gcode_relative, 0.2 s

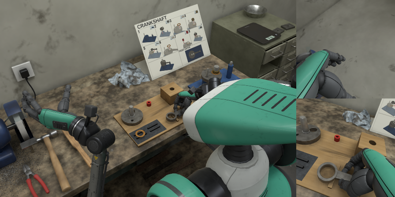R 481 -207 33, 5 42 -90, 99 -11 0, 4, tips 15 34 123, 17 61 125, 7 44 66, -10 41 59, -20 37 55. L 507 304 422, 94 -31 17, -29 -95 -11, 96, tips 15 12 123, 21 -106 124, 4 -106 125, -13 -107 122, -28 -104 102. Base. Camera -171 461 938, 60 -46 -66, -63 -77 -3

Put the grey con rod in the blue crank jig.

T1 G91 G1 X0.2 Y-0.1 Z25.4 A0.0 B0.0 C0.0 S0.0
